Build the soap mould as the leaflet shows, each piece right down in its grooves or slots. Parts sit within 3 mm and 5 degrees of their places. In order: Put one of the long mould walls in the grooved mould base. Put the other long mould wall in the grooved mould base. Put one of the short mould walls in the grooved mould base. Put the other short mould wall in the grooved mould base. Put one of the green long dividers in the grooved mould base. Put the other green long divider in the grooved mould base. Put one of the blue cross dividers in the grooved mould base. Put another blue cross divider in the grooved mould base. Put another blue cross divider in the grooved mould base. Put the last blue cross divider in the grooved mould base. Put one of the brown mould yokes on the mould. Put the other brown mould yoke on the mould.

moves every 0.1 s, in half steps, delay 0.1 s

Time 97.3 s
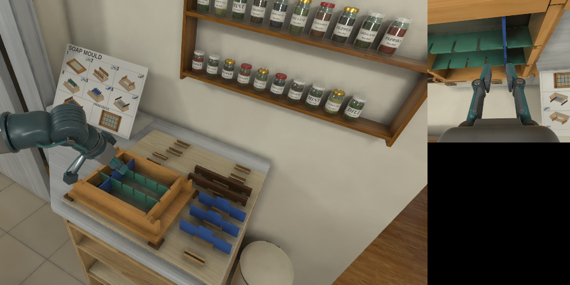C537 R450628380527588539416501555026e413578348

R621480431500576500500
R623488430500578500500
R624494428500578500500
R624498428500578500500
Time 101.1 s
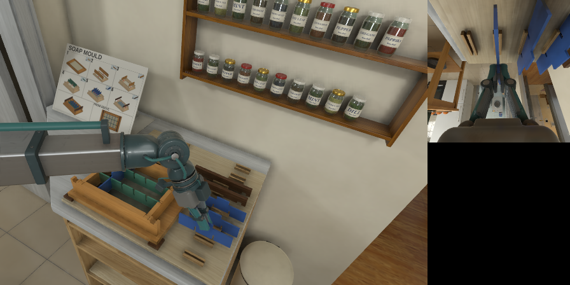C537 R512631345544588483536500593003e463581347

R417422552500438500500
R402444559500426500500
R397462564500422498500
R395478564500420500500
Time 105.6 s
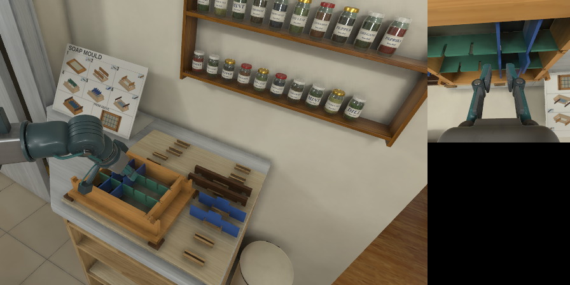C537 R455632379521588543411499545026e420582346

R608476464500570500500
R612486461500574498500
R614492461500576498500
R614494461500578498500
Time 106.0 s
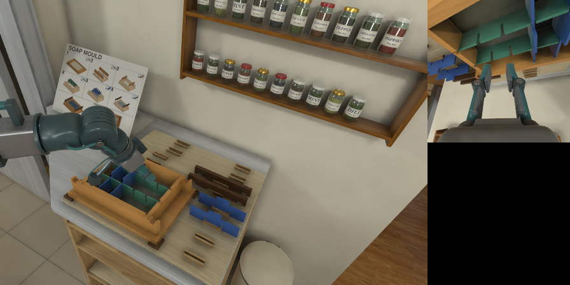C537 R471627373534588532433499575026e428578347

R612496461500578498500
R612498461498578498500
R612502461498578500500
R612504461498578500500
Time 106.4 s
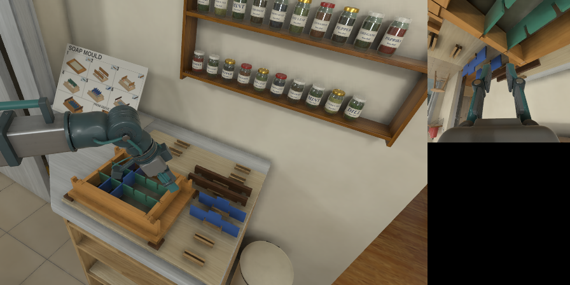C537 R490626367545588514472499596026e441577350

R610508460498576500500
R606512462498574498500
R598520463498568498500
R579526471500556498500
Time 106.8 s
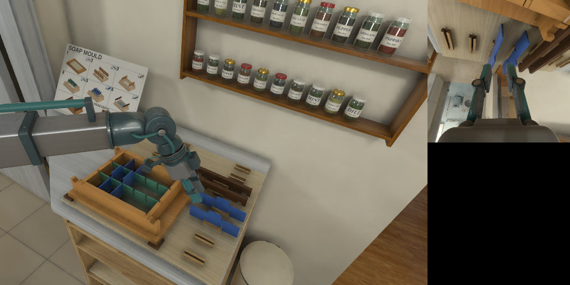C537 R511628360546588491520500598026e463579357

R556530479500540500500
R533522487500524500500
R515514493
hold
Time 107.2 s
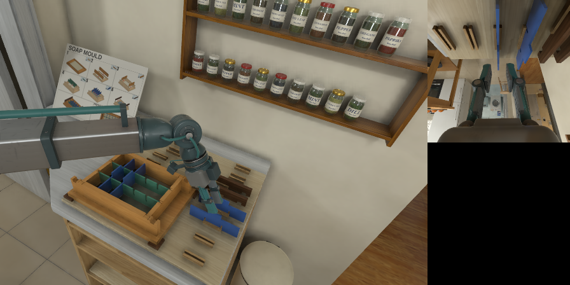C537 R520632357543588481541500591026e471582359

hold
R500500500
hold
R500512500
R500536500
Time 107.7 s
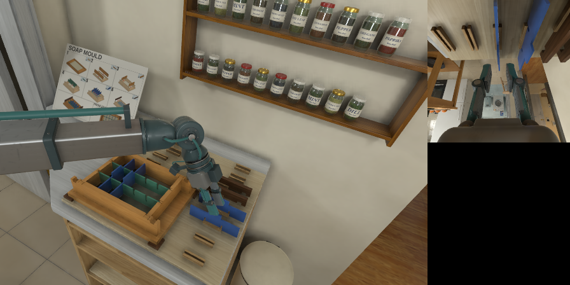C537 R520632356543588480542500591026e472582360

R500554500
R500556500
R500542500500500498500
hold
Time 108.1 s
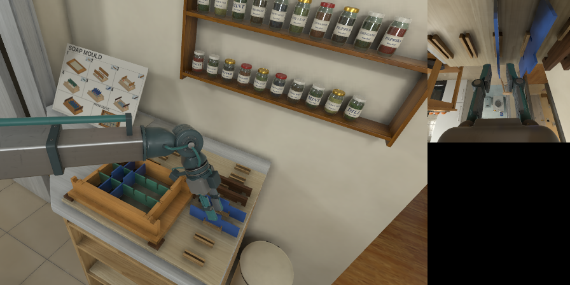C537 R520639356543588480542500591026e472588360

hold
hold
R500500500500500500474
hold
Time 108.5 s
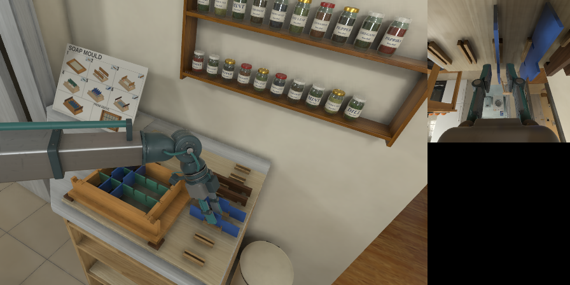C537 R520642356544588480542500591026e472591360

hold
hold
hold
hold
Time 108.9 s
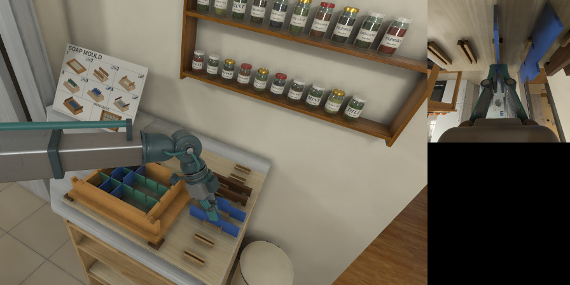C537 R520642356544588480542500591003e472591360

hold
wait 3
R500476500
R496448502500496500500
R481416506500486500500
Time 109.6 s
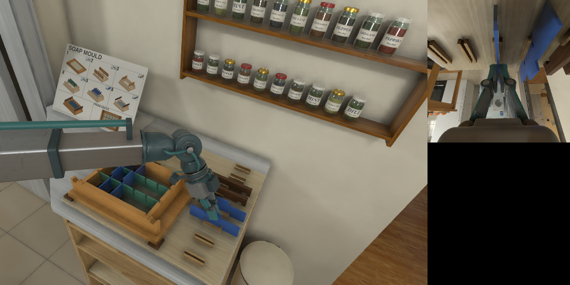C537 R520640356544588480542500591003e472590360

R463400512500472500500
R440406520500452500500
R421422527500436500500
R409444531500426500500
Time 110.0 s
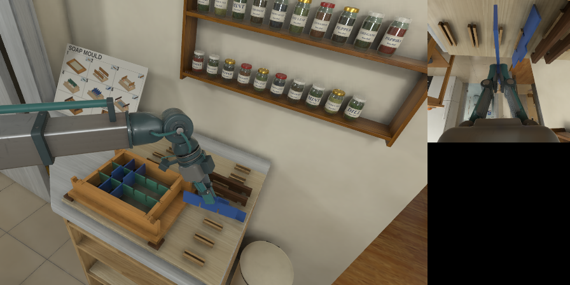C537 R513625359546588488525500597003e465578358

R404462533500422500500
R402480533500420500500
R402488533500420500500
R400494533500420500500
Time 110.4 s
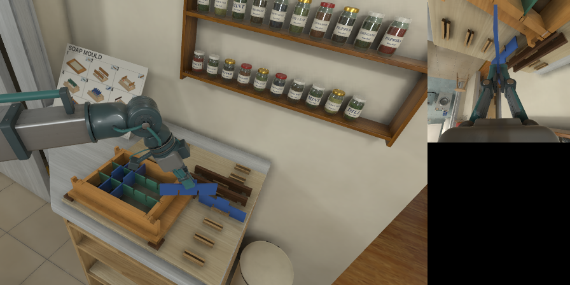C537 R496619364546588512475500597003e446571350

R398498532500420500500
R398502532502420500500
R400506533502420500500
R402508533502422500500
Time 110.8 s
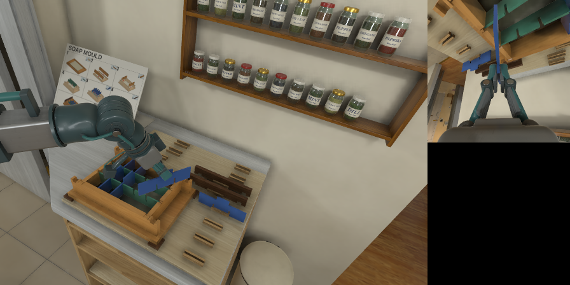C537 R481619369538588529440500580003e437571346

R409512529500426500500
R423518525500440500500
R442520519500454500500
R465516511500472500500
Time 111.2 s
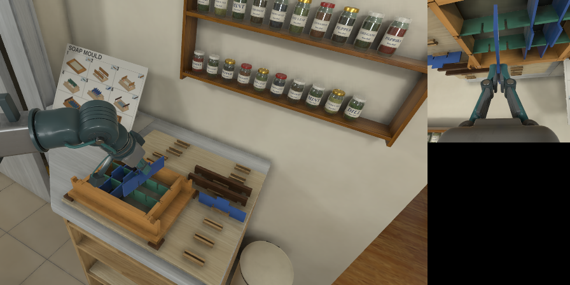C537 R466621374525588542414500550003e429573342

hold
hold
hold
hold
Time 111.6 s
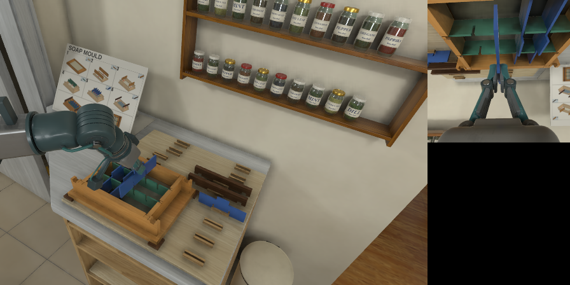C537 R463623375521588544409500542003e428574342

R500506500
R502512500
R502518502
R500522500
R500534500
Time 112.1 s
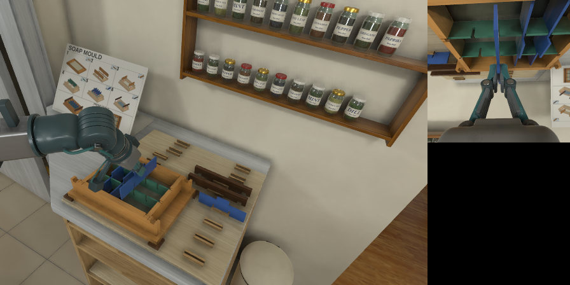C537 R463625375521588544409500542003e428576342

R500544500
R500552500
R500552500
R498544500
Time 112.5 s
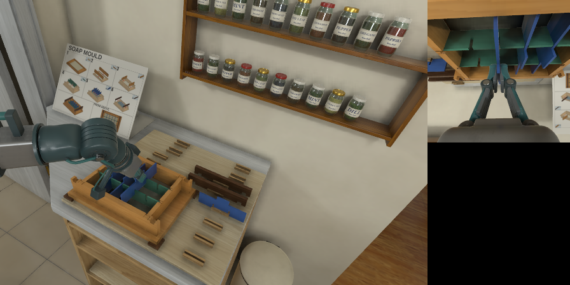C537 R463632375521588544409500542003e428581342

R500536500
R500522500
hold
hold
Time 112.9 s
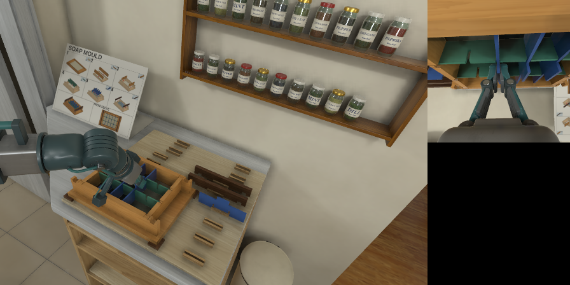C537 R463637375521588544409500542003e428586342

hold
R500504500500500500520
hold
hold
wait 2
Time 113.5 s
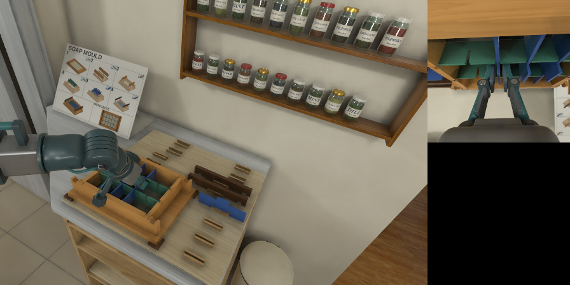C537 R463638375521588544409500542019e428587342

hold
hold
hold
R500476500
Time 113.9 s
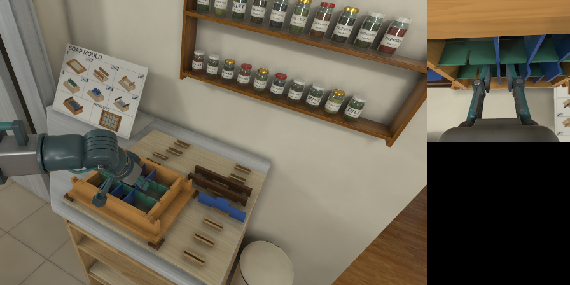C537 R463638375521588544409500542026e428587342

R506454499500504500500
R532442497500522500500
R563446496500544500500
R587462494500560500500
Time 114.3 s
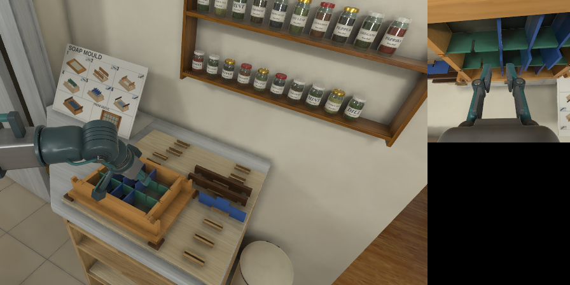C537 R468630374525588541414500552026e430580343

R601474494502570500500
R605486492502574500500
R607492490500576500500
R607496490500578500500
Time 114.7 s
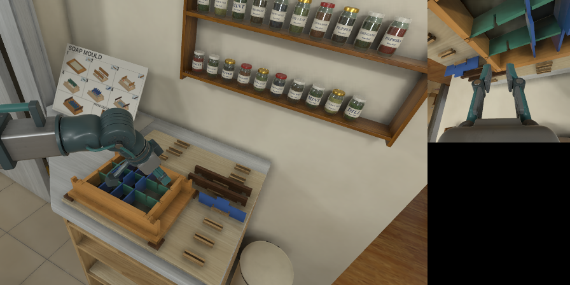C537 R482627373537588530438499578026e436578347

R607496490500578498500
R605498490500578498500
R605500490500578498500
R605504490500578500500
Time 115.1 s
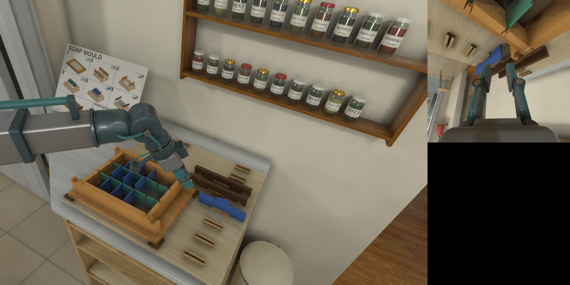C537 R502626372547588509483500598026e452577358

R605508490500576500500
R599514491498574500500
R591518493498568498500
R573526495498556498500
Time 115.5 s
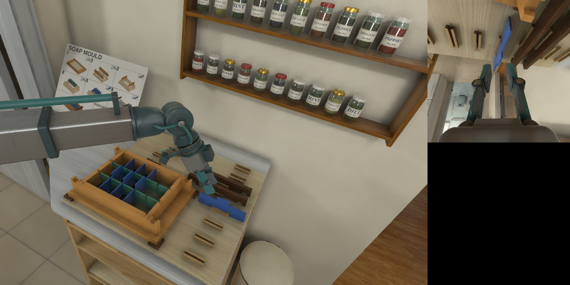C537 R519628370546588488525500597026e469579368

R555530495500540498500
R530522497500524500500
R514512497
hold
